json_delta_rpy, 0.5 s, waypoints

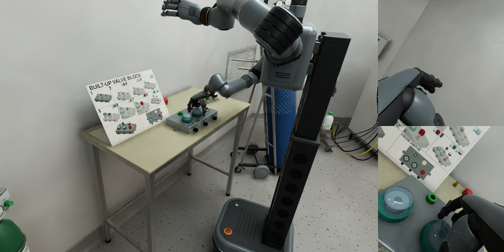R 453 -26 921, -1 -1 -100, 98 -20 -1, 50, tips 17 1 124, 28 91 125, 6 43 73, -13 40 67. L 495 167 1439, 74 -64 -21, -67 -67 -32, 96, tips 17 13 122, 29 -106 123, 6 -107 125, -18 -107 121. Base. Camera 30 1163 1493, 32 -82 -47, -92 -39 5

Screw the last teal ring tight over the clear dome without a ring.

{"right": {"position": {"x": 2.9, "y": 3.4, "z": -2.0}, "rotation": {"roll": 0.5, "pitch": -0.1, "yaw": 46.0}, "grip": 0.54, "thumb": {"thumb_x": -0.8, "thumb_y": -0.2, "thumb_z": 0.0}, "index": {"index_x": 0.1, "index_y": 1.4, "index_z": 0.1}, "middle": {"middle_x": 0.0, "middle_y": 0.5, "middle_z": 2.6}, "ring": {"ring_x": -0.1, "ring_y": 0.2, "ring_z": -0.6}}, "left": {"position": {"x": -1.4, "y": -1.6, "z": 0.4}, "rotation": {"roll": 0.3, "pitch": 0.3, "yaw": 0.0}}, "base": {"forward": 0.2, "left": 0.0, "turn_left": 0.0}}
